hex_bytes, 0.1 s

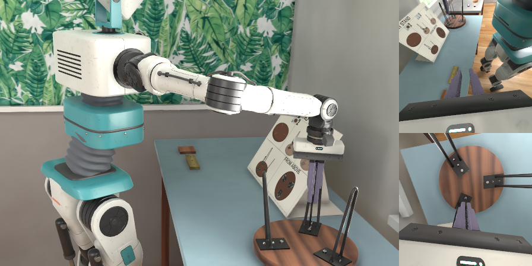R 332 532 1167, 0 100 0, -99 0 14, 4. L -166 378 1819, 34 71 -62, -88 0 -48, 24. Base. Camera 666, 1 29 96, 100 -3 0

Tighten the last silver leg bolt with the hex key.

7FF7FA7FD7FD7FE570FF4800800800800800800CFF800800800
